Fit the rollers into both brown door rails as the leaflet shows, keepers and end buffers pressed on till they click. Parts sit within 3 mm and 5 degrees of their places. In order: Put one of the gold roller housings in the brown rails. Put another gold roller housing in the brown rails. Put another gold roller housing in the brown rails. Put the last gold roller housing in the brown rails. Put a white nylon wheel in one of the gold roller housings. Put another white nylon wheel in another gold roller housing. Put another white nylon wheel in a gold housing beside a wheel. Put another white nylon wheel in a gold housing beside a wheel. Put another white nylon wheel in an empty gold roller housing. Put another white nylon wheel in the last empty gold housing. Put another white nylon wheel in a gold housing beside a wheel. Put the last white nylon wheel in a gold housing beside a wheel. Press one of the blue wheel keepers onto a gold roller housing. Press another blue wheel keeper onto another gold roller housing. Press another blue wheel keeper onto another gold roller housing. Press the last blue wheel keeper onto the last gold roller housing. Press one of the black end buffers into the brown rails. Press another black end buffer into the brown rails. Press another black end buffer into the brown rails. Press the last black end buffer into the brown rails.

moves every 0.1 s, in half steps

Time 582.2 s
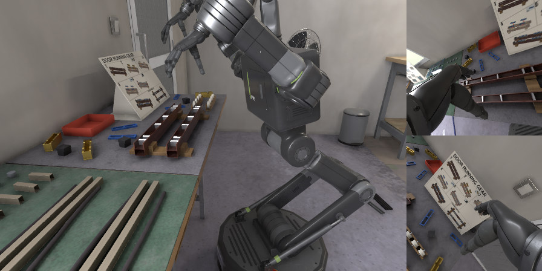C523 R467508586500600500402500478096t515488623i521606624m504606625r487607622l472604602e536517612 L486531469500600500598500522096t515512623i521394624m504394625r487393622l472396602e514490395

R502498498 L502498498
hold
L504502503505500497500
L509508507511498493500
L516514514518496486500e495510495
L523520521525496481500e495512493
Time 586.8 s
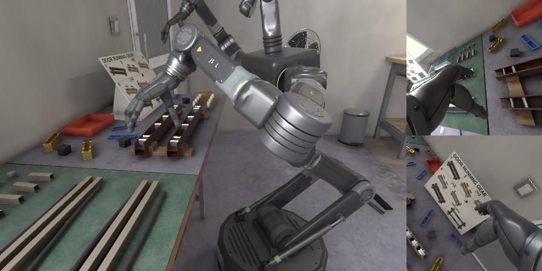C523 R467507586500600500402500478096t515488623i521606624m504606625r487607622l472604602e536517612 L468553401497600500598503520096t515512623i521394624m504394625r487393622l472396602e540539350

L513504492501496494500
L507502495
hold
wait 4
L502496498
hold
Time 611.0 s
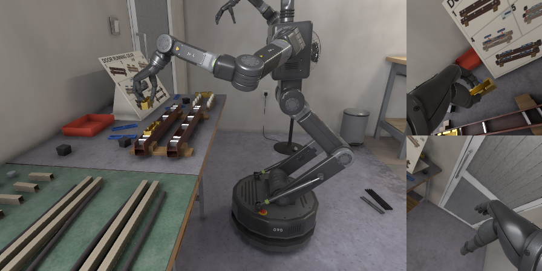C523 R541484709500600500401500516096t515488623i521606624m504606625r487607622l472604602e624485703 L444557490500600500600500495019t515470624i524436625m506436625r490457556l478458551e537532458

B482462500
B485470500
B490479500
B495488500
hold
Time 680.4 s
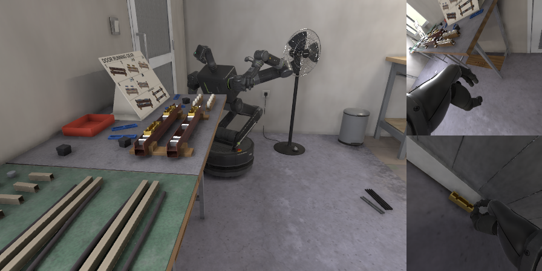C523 R431779772507600499402507516000t533578595i529610622m505540564r490538559l478538555e467664807 L569584641500600500576500565034t515477624i524429625m506429625r490460566l478461560e645564700

R484512498
hold
hold
hold
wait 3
R496508501
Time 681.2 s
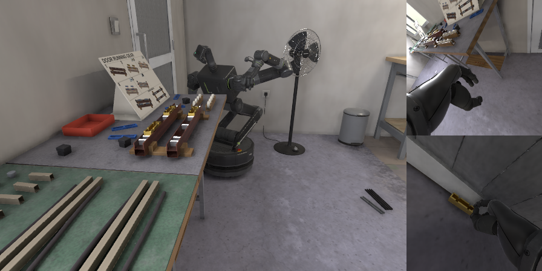C523 R429782771505600499401505516000t533578595i529610622m505540564r490538559l478538555e467665804 L569584641500600500576500565034t515477624i524429625m506429625r490460566l478461560e645564700

R494518503
R494522503
R496518501
R498516500
R498516500
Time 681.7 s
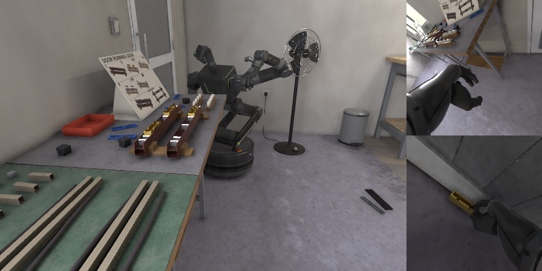C523 R427786771505600499401505516000t533578595i529610622m505540564r490538559l478538555e466666797 L569584641500600500576500565034t515477624i524429625m506429625r490460566l478461560e645564700

R500514500
R502512500
hold
hold
R505500507500504498500
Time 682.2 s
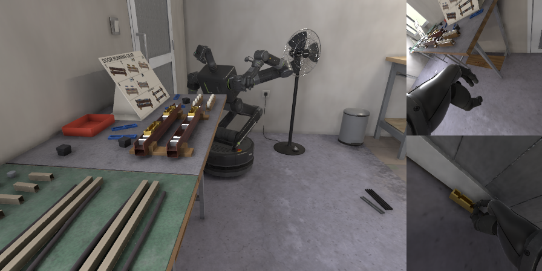C523 R428789772505600499401505516000t533578595i529610621m505540564r490538559l478538555e466667792 L569584641500600500576500565034t515477624i524429625m506429625r490460566l478461560e645564700

R510500515500508498500
R517500525500512500500
R520498529500514500500
R524498530498514498500
R528496530499514496500
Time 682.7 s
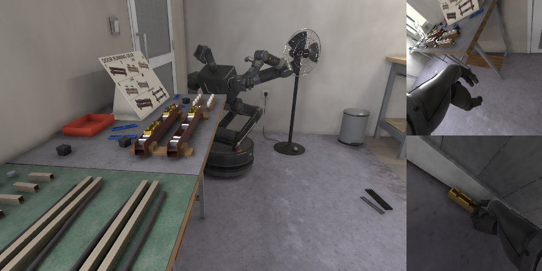C523 R432789778506600498404507526000t533578595i529610621m505540564r490538559l478538555e469667796 L569584641500600500576500565034t515477624i524429625m506429625r490460566l478461560e645564700

R531496526497510494500i499500500
R531494526497508492500e505492535
R531494524497508492500e503490535
R531494524497508492500
R535496523497508492500
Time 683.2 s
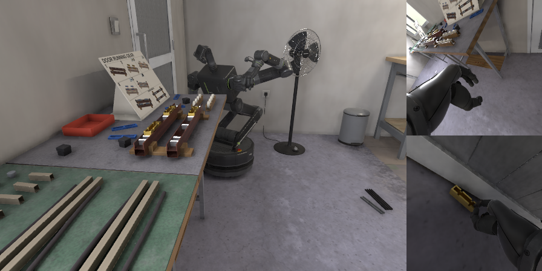C523 R439788783512599496406513532000t533578595i529610621m505540564r490538559l478538555e471665804 L569584641500600500576500565034t515477624i524429625m506429625r490460566l478461560e645564700

R531496524497508492500i500499500
R531496522497508492500
R533496525497508492500
R533496523497508494500
R533496523497506494500
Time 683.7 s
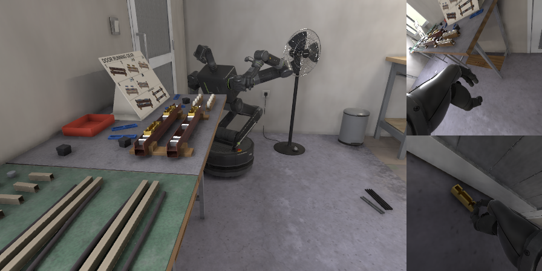C523 R448787789518598492410519538000t533578595i529610621m505540564r490538559l478538555e474663811 L569584641500600500576500565034t515477624i524429625m506429625r490460566l478461560e645564700

R533496521495506493500
R533496523495506491500i499499501
R533494525497508492500
R531494522497508494500
R528496520497506494500
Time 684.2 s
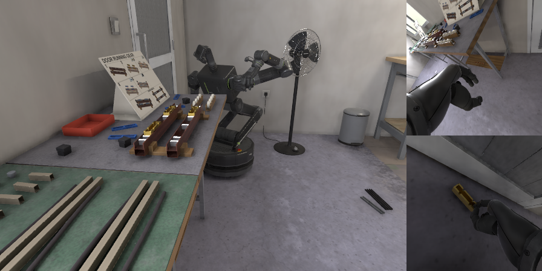C523 R456786795523597488413526543000t533578595i528609622m505540564r490538559l478538555e477661816 L569584641500600500576500565034t515477624i524429625m506429625r490460566l478461560e645564700

R520496513499504496500
R511488510
R504476503e492484527
R500466502
R500460498i501501499
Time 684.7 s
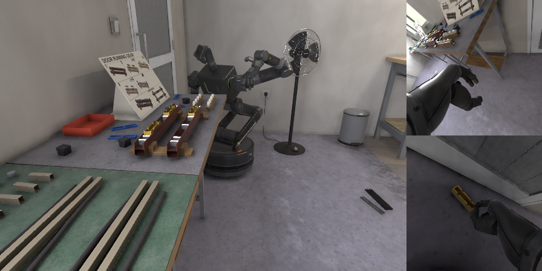C523 R458782796524596488414527544000t533578595i528609622m505540564r490538559l478538555e477657822 L569584641500600500576500565034t515477624i524429625m506429625r490460566l478461560e645564700

R502458500
R500460500
R500464500
R500472500
R500482500
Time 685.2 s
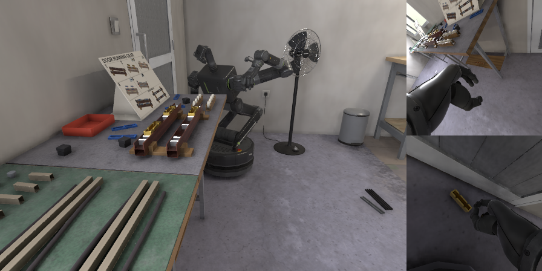C523 R459772796525596488414527544000t533578595i529610621m505540564r490538559l478538555e476652830 L569584641500600500576500565034t515477624i524429625m506429625r490460566l478461560e645564700

hold
hold
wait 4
Rt500499502i500500501m500500501
Rt499485515i498499501m500499512
Rt493453531i496497503m500510541r500500502l500500501
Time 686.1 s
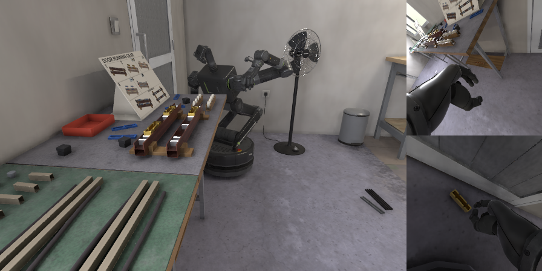C523 R458772796524596488414527544000t532571603i528610622m505539571r490538559l478538555e476651830 L569584641500600500576500565034t515477624i524429625m506429625r490460566l478461560e645564700

Rt488426528i495496503m500541557r500501503l501500502
Rt486431515m501564547r500502506l501501504
Rt488451499m501557521
Rt493476495m500530502l500501503
Rm500512499
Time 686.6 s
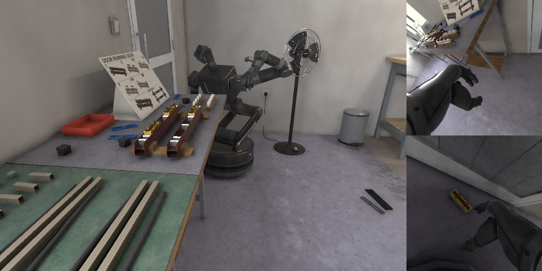C523 R458772796524596488414527544096t516491624i524604625m506603625r490539565l478539559e476651830 L569584641500600500576500565034t515477624i524429625m506429625r490460566l478461560e645564700

Rm500504500r500501501
R498500500t499506501i500498500m500496500
R490504499502504502500t499513501i500492500m500488500
R480506495503508506500t499517501i500489500m500488500
R463512493507512511500t500513500m500487500
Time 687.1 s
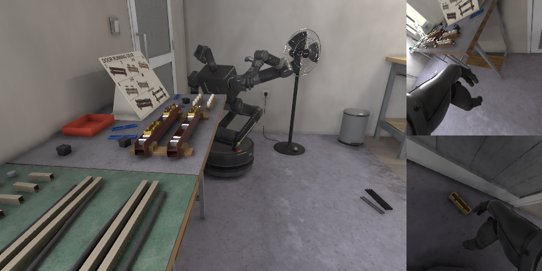C523 R456773795521597488415524547076t515503624i523594626m506594625r490540566l478539560e476652829 L569584641500600500576500565034t515477624i524429625m506429625r490460566l478461560e645564700

R449518489510516515500t500513500i500491499m500488500
R437522487513520520500t500514500i500488500m500488500e494538441
R433524485515522522500t500514500i500487500m500488500e491542430
R437524487515522520500t500505500i500487500m500488500
R447524489514520518500t500502500i500490500m500495500
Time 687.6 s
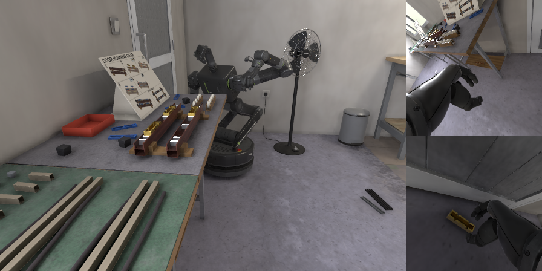C523 R440779793504600497422505563042t515519624i523577625m506575625r490540566l478539560e475661815 L569584641500600500576500565034t515477624i524429625m506429625r490460566l478461560e645564700

R465524491509512511500t500501500i500495500m500495500
R481524493505506507500t500502500i500497500
R494516499t501500500i500499500m500499500
Rt501507499i500495499m500497499r500500499l501500499
Rt500501500i501500500m501500500r500500501l501500500
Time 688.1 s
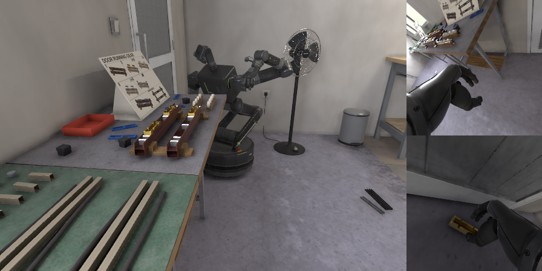C523 R436783792500600500425500566034t516522624i523570625m506572625r490540565l479539559e474665805 L569584641500600500576500565034t515477624i524429625m506429625r490460566l478461560e645564700

Rt500508499i500497500m500496499r500500499l501500499
Rt499498501i500502501m500501501r500500501l500500501
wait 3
R498512500
R498524500
R498530498
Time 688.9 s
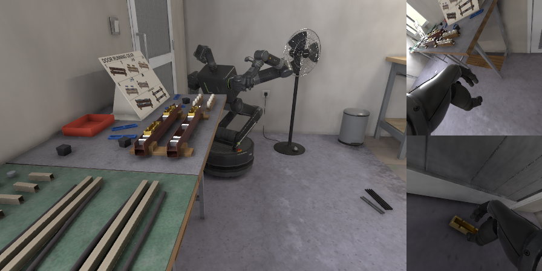C523 R436784792500600500425499566036t515521625i524572626m506572626r490540566l479539560e473666802 L569584641500600500576500565034t515477624i524429625m506429625r490460566l478461560e645564700

R500528498
R500524500
R500518498
R500508500
hold
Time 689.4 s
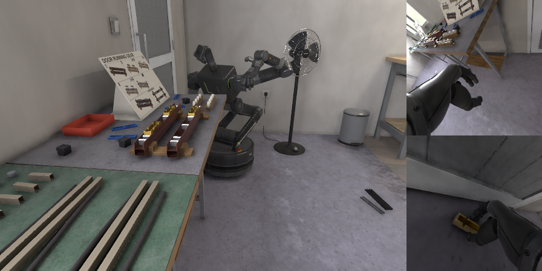C523 R436790792500600500425500566036t515521625i524572626m506572626r490540566l479539560e472668791 L569584641500600500576500565034t515477624i524429625m506429625r490460566l478461560e645564700

hold
Rt500505500i500496500m500497500
Rt500507500i500494500m500495500
Ri500494500m500494500
Rt500506500i500494500m500494500
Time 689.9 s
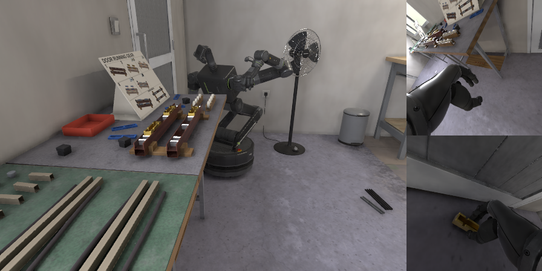C523 R436790792500600501425500566024t515528625i524566626m506567626r490540566l479539560e472668791 L569584641500600500576500565034t515477624i524429625m506429625r490460566l478461560e645564700

Rt500505500i500494500m500494500
Rt500503500i500499500m500494500
R500500500t501506498i499496499m500497499r500500499l500500499
Rt502516495i499492497m500494497r500500497l500500497
Rt503525491i498488496m500490495l501500497
Rt502525491i498488496m499489495r500500497
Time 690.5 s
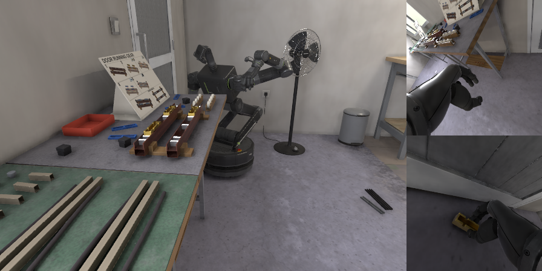C523 R436790792500600501425500566019t515530625i524564626m506564626r490540564l479539558e472668791 L569584641500600500576500565034t515477624i524429625m506429625r490460566l478461560e645564700

R500498500t502525491i498487496m499488495r500500497l501501497
R500490500
R500478500r500500497
R498468498500496500500r500500497l500500498
R501462494500492500500
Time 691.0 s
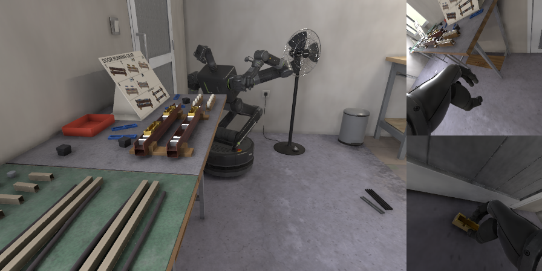C523 R436787791500600501424499565019t515530624i523564626m506564625r490540560l479540554e473667798 L569584641500600500576500565034t515477624i524429625m506429625r490460566l478461560e645564700

R502458484498484500500r500501497l500500498
R504452474498476500500
R504446468498468500500
R507442465500464500500r499501499l500501499e494474562
R507438463500462500500e486472557
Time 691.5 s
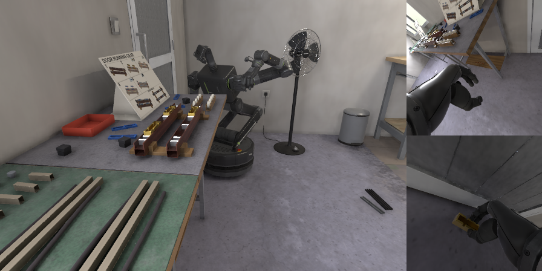C523 R437776786500600500414500551019t515530624i523564626m506564625r490541557l479540552e474662814 L569584641500600500576500565034t515477624i524429625m506429625r490460566l478461560e645564700

R507438461500462500500e483472550
R505440462498464500500r500501499l500501499
R507440463498464500500
R507444465498466500500
R504450470500470500500
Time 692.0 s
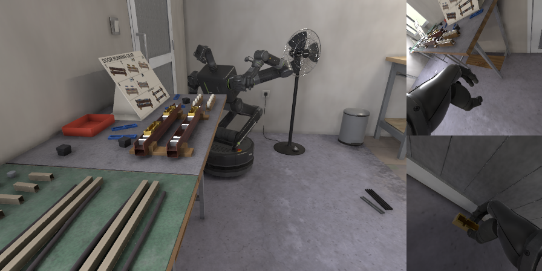C523 R439760776500600500402500519019t515530624i523564626m506564625r490542556l478542551e470655825 L569584641500600500576500565034t515477624i524429625m506429625r490460566l478461560e645564700

R503462476500478500500
R502474484500484500500
R501488492498492500500
R498494498
hold
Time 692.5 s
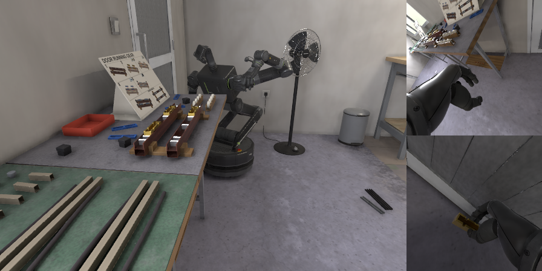C523 R440755772500600500400500507019t515530624i523564626m506564625r490542556l478542551e468652828 L569584641500600500576500565034t515477624i524429625m506429625r490460566l478461560e645564700

hold
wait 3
R498496500 L500494502
R496488497e514492500 L501486504e504494499
R497476495e530484500 L503474505498500502500e508482497
R499464496498500502500e541472498 L503462505e513468496
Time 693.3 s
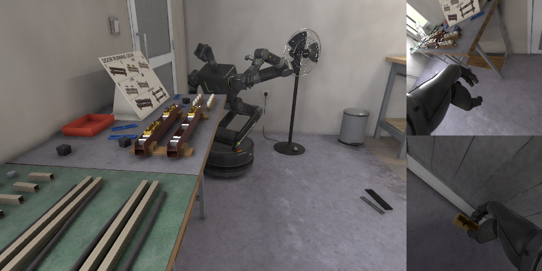C523 R439752772500600500400500507019t515530624i523564626m506564625r490542556l478542551e470651828 L570581641499600499576501565034t515477624i524429625m506429625r490460566l478461560e646563700

R498456498e543462498 L503456505e515452492
R496448497e543456496 L501448504e515442490
R498440500e543452498 L500440502e514438488
R500438500e538452499 L500438502e512440487
R500446500e533454498 L500446502e511444491
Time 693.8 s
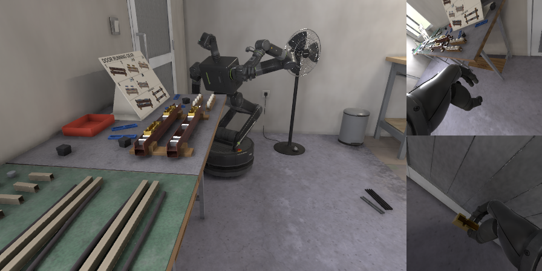C523 R438740771499600499400499507019t515530624i523564626m506564625r490542556l478542551e480640828 L570569642499600499576501565034t515477624i524429625m506429625r490460566l478461560e649549698

R500452500e527456496 L498450502e511446493
R500458500e523458493 L498456500e511448493
R500456502e521456495 L498454500e511450493
R500456498e519456493 L498456500e511452493
R500452500e521454495 L498452502e509450493
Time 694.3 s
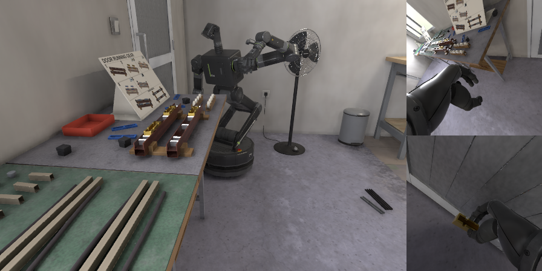C523 R438727771499600499400499507019t515530624i523564626m506564625r490542556l478542551e486630826 L570556642499600499576502565034t515477624i524429625m506429625r490460566l478461560e652536696

R500456500e519456493 L498456500e509452493
R500452502e521454495 L498452500e507452493
R502456502e519456495 L498456500e507452493
R500456502e517456494 L496456499e507454493
R500456500e515456494 L496456499e505456493
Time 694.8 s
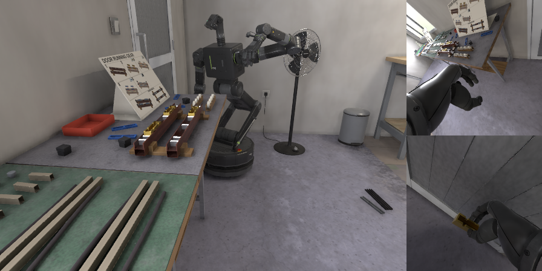C523 R438717771499600499400499507019t515530624i523564626m506564625r490542556l478542551e490619825 L570547642499600499576501565034t515477624i524429625m506429625r490460566l478461560e653524694

R500454500e517456494 L496454499e505456491
R502458502e517456492 L496456499e505456493
R500456502e517456494 L496454499e503456492
R502454502e517456494 L496454499e503458492
R500454502e517456494 L496454497e501460490
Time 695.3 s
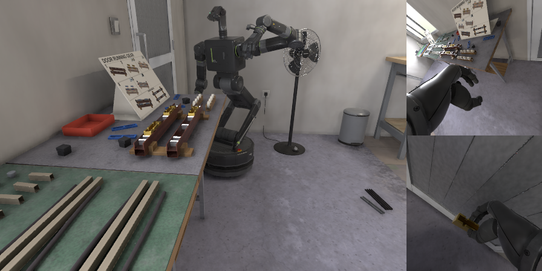C523 R439706771499600499400499507019t515530624i523564626m506564625r490542556l478542551e494608823 L570536642499600499576501565034t515477624i524429625m506429625r490460566l478461560e654514691

R500456502e515456492 L496456497e501460490
R500456500e515456490 L496456497e501458492
R502456502502500498500e517456490 L496456499e501456492
R502458502e518456488 L494458499500500498500e499456492
R502464502e516458484 L494464499502500498500e501456496
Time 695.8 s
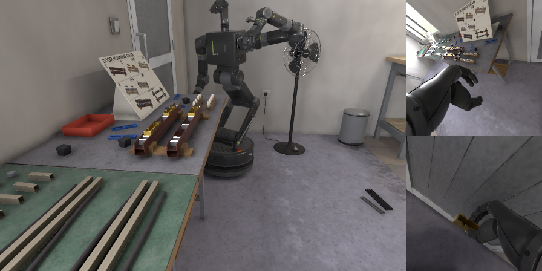C523 R439695772500600500400500507019t515530624i523564626m506564625r490542556l478542551e498598821 L570524642499600499576501565034t515477624i524429625m506429625r490460566l478461560e655504689

R500472502e515462482 L494472497e502458498
R500482500e515476482 L496482497e504472503
R500492502e514490488 Le502488502
Re509500495 L496498499
hold
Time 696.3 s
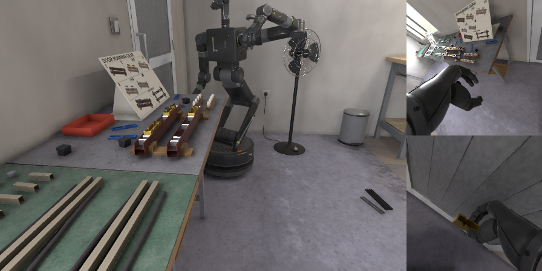C523 R440692773500600500400500507019t515530624i523564626m506564625r490542556l478542551e501592817 L570522641499600500576500565034t515477624i524429625m506429625r490460566l478461560e655498689

hold
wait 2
B500502499
B500506495
B499513490
B499520485
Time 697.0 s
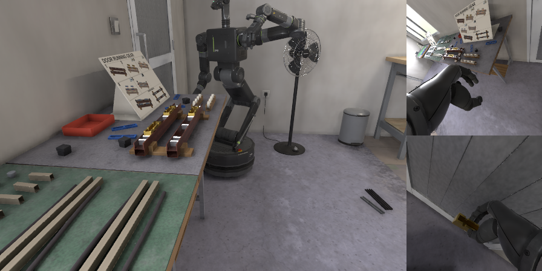C523 R441692773500600500400500509019t515530624i523564626m506564625r490542556l478542551e504592817 L569521640500600500577500564034t515477624i524429625m506429625r490460566l478461560e656498686

B499526481
B499532477
B499537472
B500543467
B500548463
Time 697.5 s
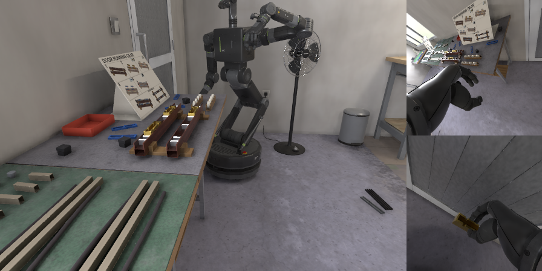C523 R456692771500600500402500518019t515530624i523564626m506564625r490542556l478542551e522592809 L571521628500600500582501557034t515477624i524429625m506429625r490460566l478461560e661498665

B499552461
B499556458
B500559456
B500564452
B500565451
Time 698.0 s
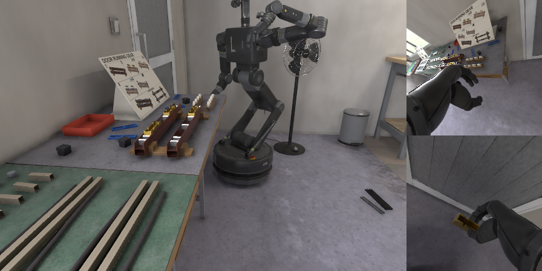C523 R479692766500600500406500533019t515530624i523564626m506564625r490542556l478542551e551592793 L571522606499600500590500543034t515477624i524429625m506429625r490460566l478461560e665498629

B500568449
B500568449
B500568448
R498500500 B500568448
B500567449
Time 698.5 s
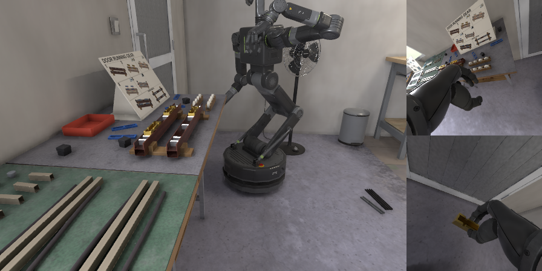C523 R506692755500600500413500550019t515530624i523564626m506564625r490542556l478542551e581592768 L566522580499600500597500526034t515477624i524429625m506429625r490460566l478461560e663498586

B500566450
B500563453
B500562454
B500558457
B499553460
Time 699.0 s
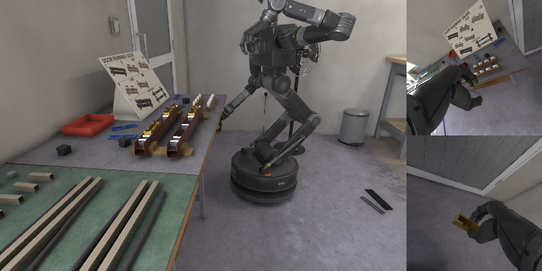C523 R528692740500600500423500564019t515530624i523564626m506564625r490542556l478542551e605592740 L557522557499600501600500509034t515477624i524429625m506429625r490460566l478461560e654498546

B499550462
B499545466
B500539471
B499534475
B499528479
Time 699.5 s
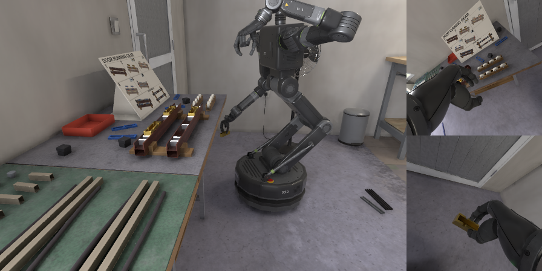C523 R542692728500600500432500573019t515530624i523564626m506564625r490542556l478542551e618592719 L549522543500600500600500497034t515477624i524429625m506429625r490460566l478461560e643498520

B499521483
B500515488
B500509493
hold
B500503500
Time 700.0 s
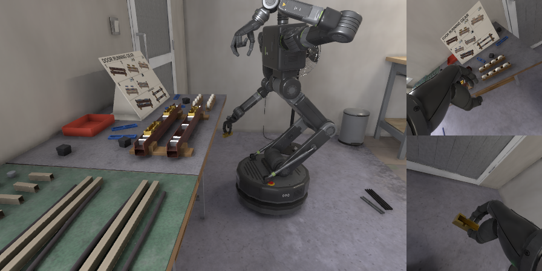C523 R546692724500600500434500576019t515530624i523564626m506564625r490542556l478542551e622592712 L546522539500600500600500493034t515477624i524429625m506429625r490460566l478461560e639498513

B500508499
B499513498
B499518497
B499522496
B500527495
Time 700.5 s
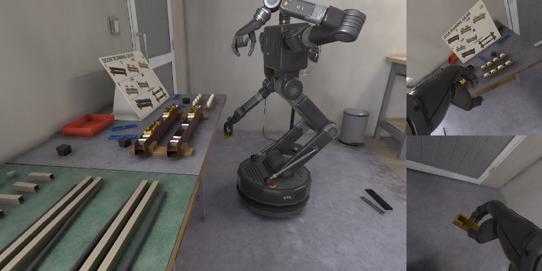C523 R548692717500600500435500576019t515530624i523564626m506564625r490542556l478542551e623592705 L546522533499600500600501492034t515477624i524429625m506429625r490460566l478461560e640498505

B500531495
B500535494
B499539493
B499543492
B499547492
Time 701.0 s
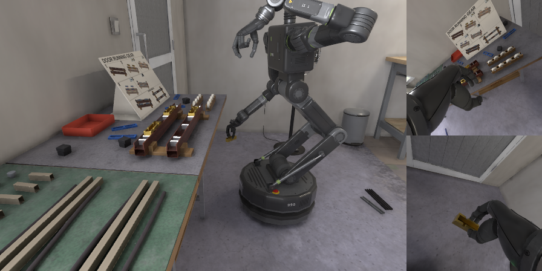C523 R551692702500600500437500577019t515530624i523564626m506564625r490542556l478542551e627592686 L545522518500600500599500490034t515477624i524429625m506429625r490460566l478461560e638498486

B499551492
B499554491
B499556490
B499559489
B499562489
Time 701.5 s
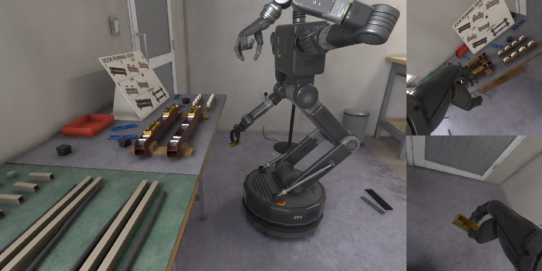C523 R557692674500600500440500580019t515530624i523564626m506564625r490542556l478542551e631592657 L544522490500600500599500486034t515477624i524429625m506429625r490460566l478461560e636498457

B499564489
B499566489
B499568488
B499568488
Rt502524492m500487494r500501500 B499570488
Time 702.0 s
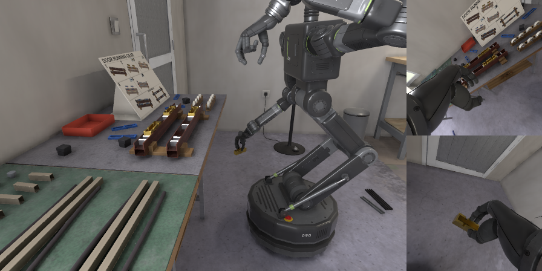C523 R562692642500600500443500582019t515530624i523564626m506564625r490542556l478542551e636592622 L541522458500600500598500482034t515477624i524429625m506429625r490460566l478461560e632498422

B500570488
B500570488
B499569488
B499569488
B499567488
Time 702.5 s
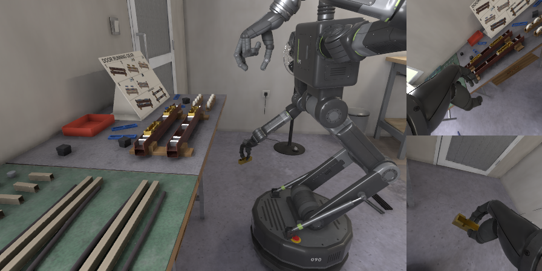C523 R565692608500600500447500585019t515530625i523563626m507564625r490543556l478542551e638592585 L537522425500600501597500478034t515477624i524429625m506429625r490460566l478461560e625498385

B499566489
B499567489
B499563489
B499562489
B499559490
